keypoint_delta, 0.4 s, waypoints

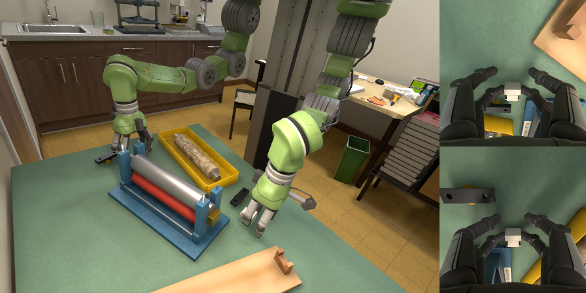R -218 453 602, 7 100 -5, 56 0 83, 39, tips 18 -28 147, 18 28 146, -18 20 146, -18 -20 145. L 148 454 383, -7 100 5, -57 0 -82, 51, tips 18 34 146, 18 -34 146, -18 -20 145, -18 20 145. Base. Camera 1336, 6 54 84, 99 -11 0

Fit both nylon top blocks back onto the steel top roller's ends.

R487448478500499499499499500t500500500i500500500m500480492r500520492 L481451473497499496502499503t500500500i500500500m500520492r500480492 B500500500
